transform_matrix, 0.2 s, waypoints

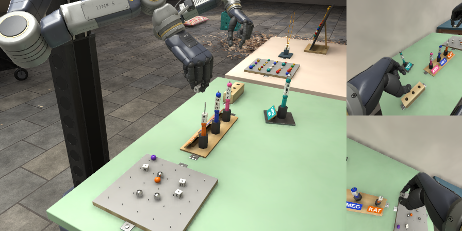R 525 -167 208, 3 13 -99, 98 -19 0, 4, tips 15 32 124, 16 58 126, 6 44 71, -10 41 63, -22 40 58. L 451 302 205, 1 -41 -91, -93 33 -15, 18, tips 15 -23 124, 15 -71 126, 6 -43 74, -10 -40 66, -21 -39 59. Base. Camera 824 -792 487, -45 76 -47, 86 51 0
right matrix: 0.188 0.982 0.028 0.525 0.973 -0.190 0.130 -0.167 0.133 0.002 -0.991 0.208; gripper: 0.004; thumb: 0.015 0.032 0.124; index: 0.016 0.058 0.126; middle: 0.006 0.044 0.071; ring: -0.010 0.041 0.063; little: -0.022 0.040 0.058
left matrix: -0.360 -0.933 0.006 0.451 -0.851 0.326 -0.411 0.302 0.382 -0.153 -0.912 0.205; gripper: 0.018; thumb: 0.015 -0.023 0.124; index: 0.015 -0.071 0.126; middle: 0.006 -0.043 0.074; ring: -0.010 -0.040 0.066; little: -0.021 -0.039 0.059
base: 0.000 0.000 0.000

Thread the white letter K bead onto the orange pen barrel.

right matrix: 0.032 0.999 0.004 0.527 0.989 -0.032 0.143 -0.140 0.143 -0.001 -0.990 0.204; gripper: 0.000; thumb: 0.016 0.036 0.123; index: 0.016 0.055 0.125; ring: -0.010 0.041 0.064; little: -0.021 0.040 0.058
left matrix: -0.359 -0.933 0.006 0.451 -0.851 0.325 -0.412 0.302 0.382 -0.153 -0.911 0.205; index: 0.015 -0.070 0.125; little: -0.021 -0.039 0.060
